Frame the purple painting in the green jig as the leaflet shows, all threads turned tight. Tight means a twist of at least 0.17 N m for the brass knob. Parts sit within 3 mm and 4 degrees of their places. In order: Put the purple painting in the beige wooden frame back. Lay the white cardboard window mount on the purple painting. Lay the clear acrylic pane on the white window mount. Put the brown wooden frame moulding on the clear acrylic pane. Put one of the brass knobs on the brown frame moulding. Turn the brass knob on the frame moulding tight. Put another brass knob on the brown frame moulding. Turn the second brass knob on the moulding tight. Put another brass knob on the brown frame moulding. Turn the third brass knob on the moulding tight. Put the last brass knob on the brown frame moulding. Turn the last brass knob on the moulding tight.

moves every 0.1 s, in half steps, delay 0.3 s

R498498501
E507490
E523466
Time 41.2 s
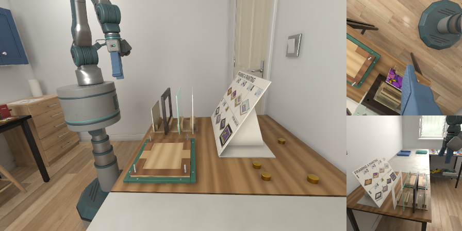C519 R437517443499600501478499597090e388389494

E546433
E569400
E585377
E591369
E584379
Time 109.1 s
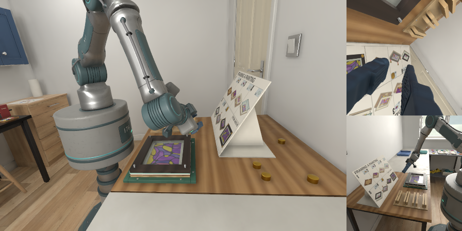C519 R516557401538538584458426553026e456454386

R498498502
hold
hold
hold
R499498494494496499500
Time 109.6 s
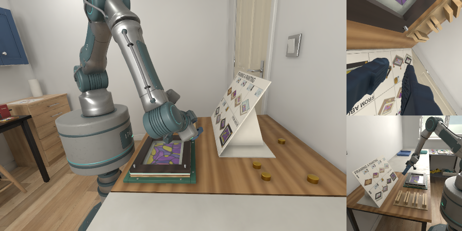C519 R516561401538538584458426553026e456457386

R504500483485490496503
R510502467473480493500
R514506451461472491506
R523508438450464488500
R530510433443458485503
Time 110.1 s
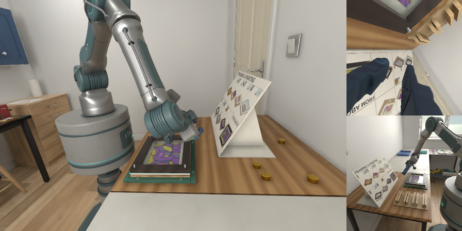C519 R516561398535543583454431555027e456457387

R540514436442452486500
R546518442444450488500
R552524448446448488500
R556526454446448488503
R564524458447446489500
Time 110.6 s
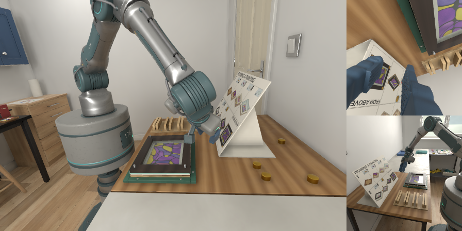C519 R524565382514575565426464557035e462458392

R569522462447444490500
R573520462449446490500
R573516466453448490500
R566514472460456492500
R553514483469468495500
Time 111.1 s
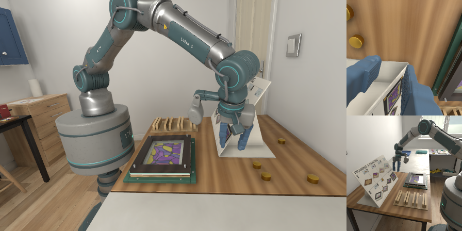C519 R541572370499596528403492523038e474464400

R532512491480482496500
R514512496490490498500
R502504500496496498500
hold
hold
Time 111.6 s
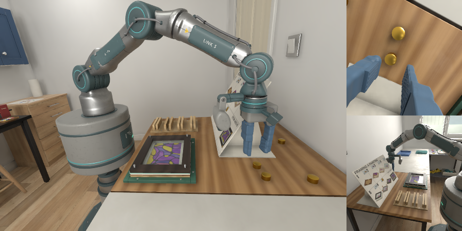C519 R554576364499600501400499494038e480470405

hold
R502510502
R506524504
R510538505
R510542505
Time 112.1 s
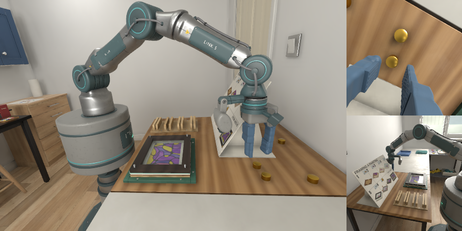C519 R554577364500600500400500493038e480470405

R506538504
R504528502
R502518502
R500510502
R500502502
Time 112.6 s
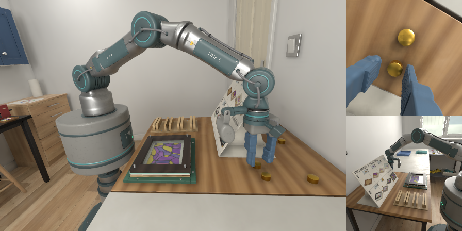C519 R557587364500600501400500493038e483477405

hold
R500500502498500500491
hold
hold
hold
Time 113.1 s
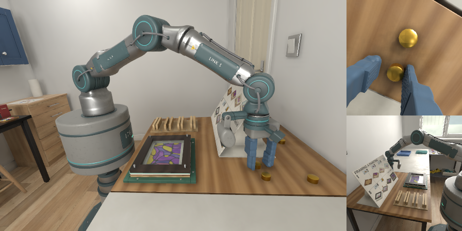C519 R557589364500600500400500493038e484479405

R500500502500500498471
hold
hold
hold
hold
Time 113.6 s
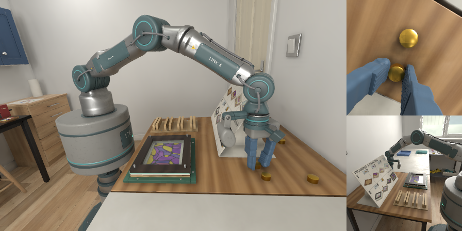C519 R557589364500600500400500493024e484479405

hold
R498492502
R498482502
R490462499500500500500
R478450494500498502500
R453444486502492502500
R429448480502486504500
R402452474502478504500
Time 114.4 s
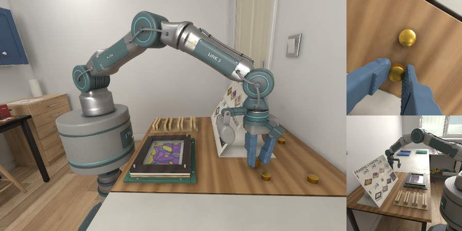C519 R556583363500600500400500492023e482474405

R382460475501472504500
R374462480502468502500
R374464487500468500500
R375466494498472499500
R377470498498476499500
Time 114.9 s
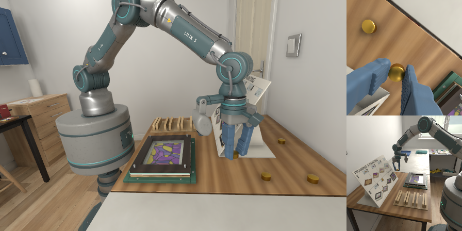C519 R530572357498600501404499472023e467454403

R394480504498484499500
R415490507500492500500
R445500508
R470502505
R487502503
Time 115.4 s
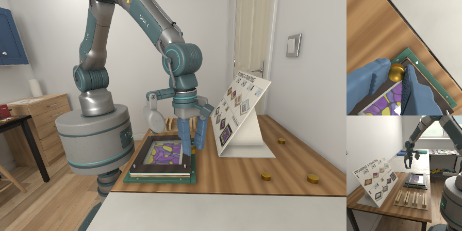C519 R502566357501600500411501455023e450437405

hold
hold
hold
R502506501
R504518500
R506532501
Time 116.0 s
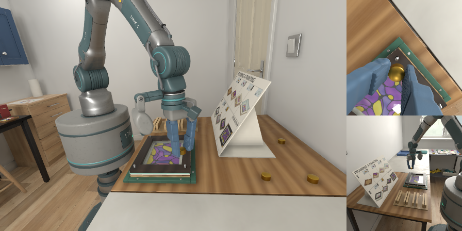C519 R498567357500600501411500455023e448436404

R506538501
R504532500
R502522501
R499514502
R499510502
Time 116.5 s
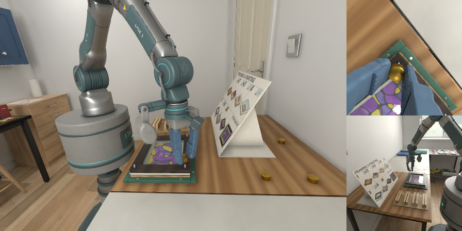C519 R500575357499600501411500455023e452441401

R499506502
R499502502
R499500502
hold
hold
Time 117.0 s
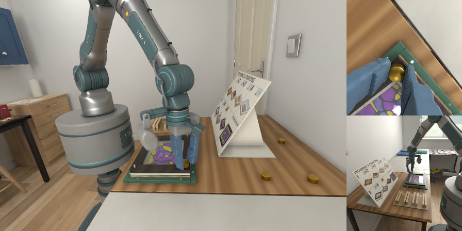C519 R500579357500600501411500455023e454443400

R497498505501548498500
R496500512499596497500
R499500515499618497500
R500500514502618498500
R503500514504618498500
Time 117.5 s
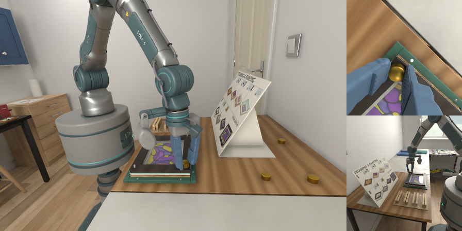C519 R500579358500600500401500486023e454442401

R506500513502620499500
R508500510502620499500
R508500509501618499500
R510500507501618498500
R511500505501620498500
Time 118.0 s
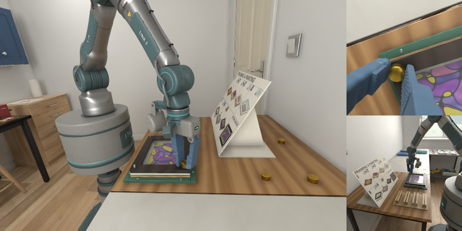C519 R501579361499600500441500581023e454442402

R510500502501620496500
R510500500500618496500
R509500496501618498500
R506500495501620497500
R505500493500620497500
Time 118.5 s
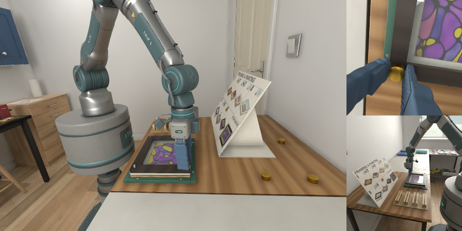C519 R504579361500600499544501590023e456443403

R504500493500618497500
R500500491501618498500
R498500491501620498500
R496500492500620498500
R493500493500620498500
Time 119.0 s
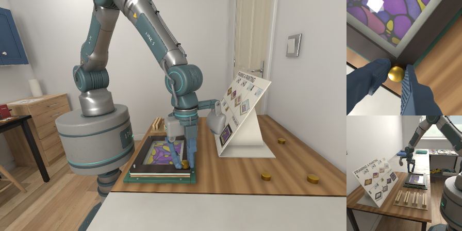C519 R506579358499600500600501504023e457445401

R491500493498620496500
R489500495499618498500
R489500498499618499500
R487500499500620500500
R487500502500620500500
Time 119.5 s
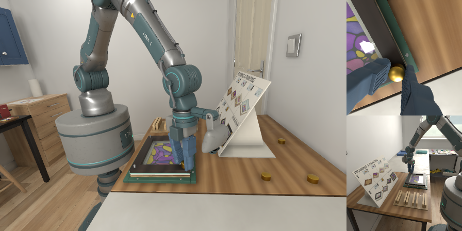C519 R504579356500600501550500413023e456445400

R488500503500604500514
R496500499500522500500
R506498492500434500500
R513496494499386502500
R514496501498378500500
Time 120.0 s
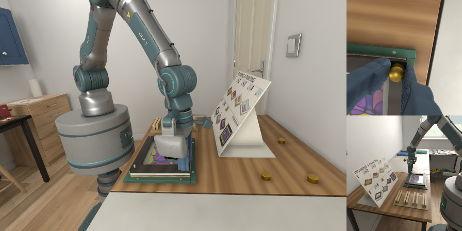C519 R502579355500600500471500404033e455444399

R513496510500378500500
R512496513500378500500
R511496516500378500500
R509498517500378500500
R505498518498378501500
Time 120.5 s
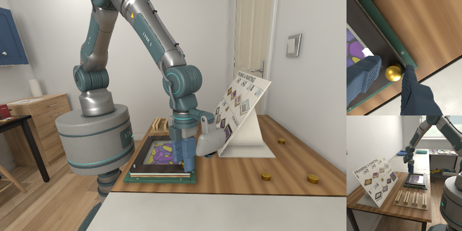C519 R505579355500600500570500429038e456446400

R500496519498378501500
R494496519500378500500
R490498519500378500500
R488498517500378500500
R486498515500378500500
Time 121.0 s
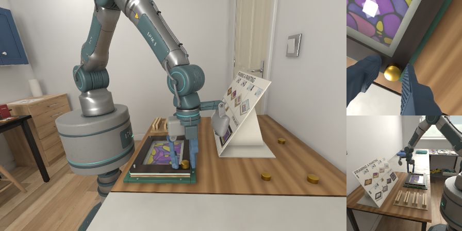C519 R507579360500600500595500531037e457444402

R485496510499380501500
R483496507499380503500
R482496505501378502500
R480498501504378501500
R480498496504378502500
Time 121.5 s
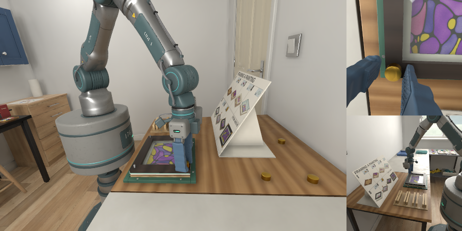C519 R503579362500600500515500599037e456442403

R481498492503378503500
R485498489501378505500
R488498486502378507500
R494498485500378507500
R496498484500378504500
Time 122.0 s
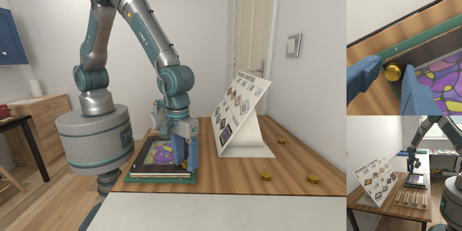C519 R499579361497600502418496557037e454442402

R502498486499378504500
R507496486498388506491
R508496494497428503500
R504498500497472501462
R499498504
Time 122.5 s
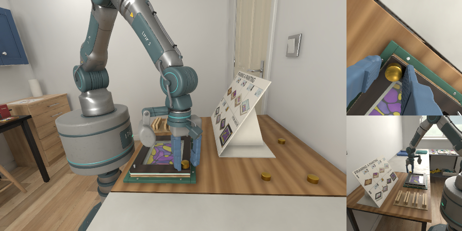C519 R499579356493600497412492454038e456444401

R499498504
hold
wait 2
R497498508501548498500
R495498514501596498500
R496498516501620498500
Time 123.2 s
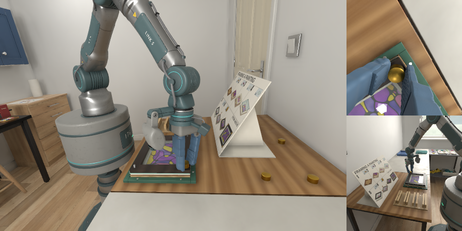C519 R500579356493600495418491443024e456444402

R499498516502620499500
R503498516502620498500
R505498515502618498500
R507498512502618499500
R508498512502618499500
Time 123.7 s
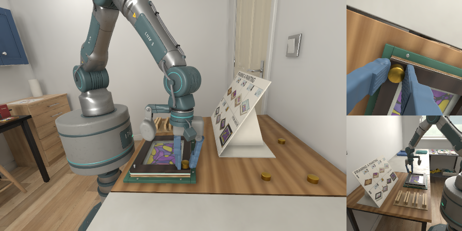C519 R500579359492600502404491527024e456445401

R510498510501618499500
R510498506501618498500
R511498504501618498500
R510498501500618498500
R510498497502618498500
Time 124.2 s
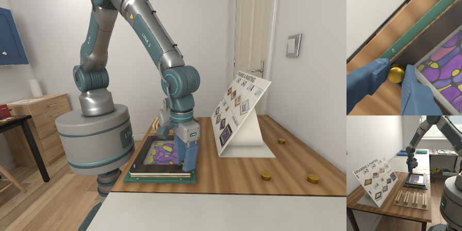C519 R502579361498600508478492597023e455445400

R509498495502618499500
R508498493502620499500
R505498490501620499500
R501498491500618497500
R499498491499618497500
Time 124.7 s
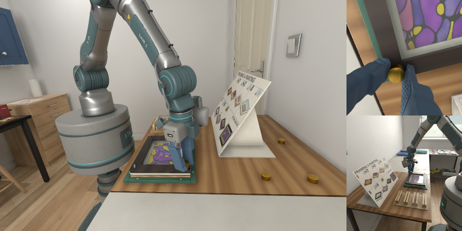C519 R505579360506600506575492566023e455444400

R496498489500618498500
R494498490502618498500
R492498492500618498500
R488498495499618498500
R486498496499620498500
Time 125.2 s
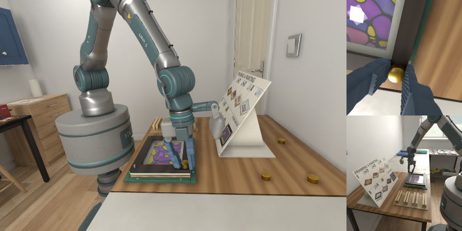C519 R506580357507600497593492465023e455443401

R486498499498620499500
R486498502500618500500
R487498503500602500514
R496496498500522500500
R507494493498436500500
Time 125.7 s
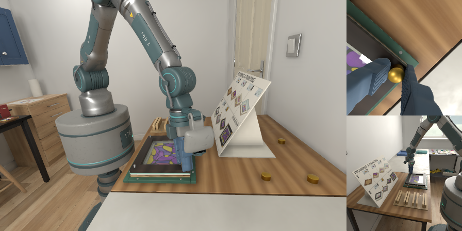C519 R503580355501600492513492401023e455443402

R514494496498388500500
R516496505498380500500
R514496510500380500500
R512496515500380500500
R509496518500380500500
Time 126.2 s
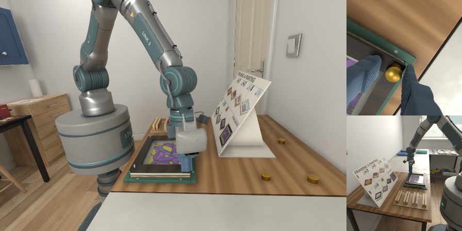C519 R504579354503600492536492407038e455443401

R505498519500380500500
R502498519500378500500
R498498519500378500500
R494496520500380500500
R490496518500380500500
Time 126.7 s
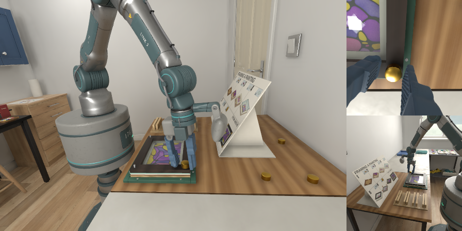C519 R507579358508600499599492488038e455443401

R486496516500380500500
R485498513500380500500
R482498510498380501500
R480498506498380501500
R480498501501382502500
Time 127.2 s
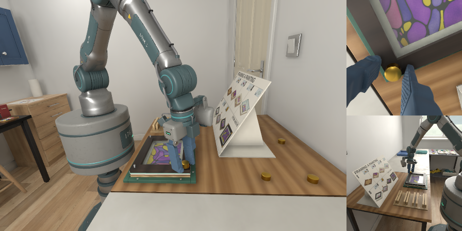C519 R505579362505600507556491583038e455444400

R480498499500382502500
R483498495500380502500
R484496491499380502500
R486496488499380502500
R489498485499380501500
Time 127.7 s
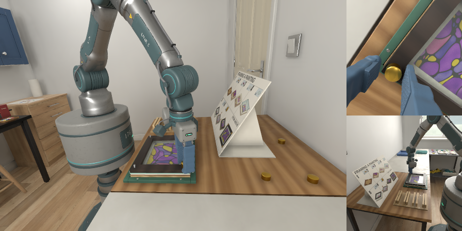C519 R501579362496600508453491588038e456444400

R494498485498380501500
R497498484498382501500
R503498486498382500500
R507498489498388500491
R508498494500428500500
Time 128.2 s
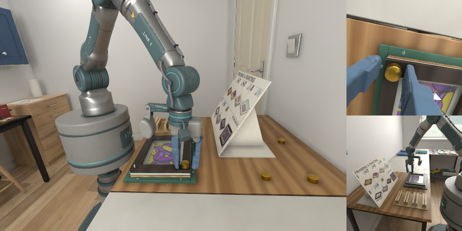C519 R498579358491600500400491498038e456444401

R504498500500474500462
hold
R500496503
hold
hold
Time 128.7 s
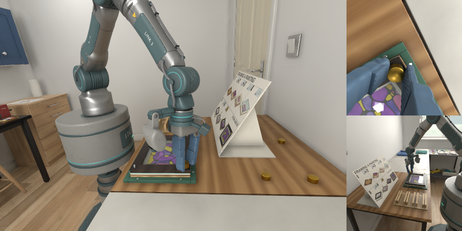C519 R500579356493600495421491439024e456444402

hold
R497496508500548500500
R495496514500596500500
R495496516501618498500
R499496516501620498500
R500496514500620498500
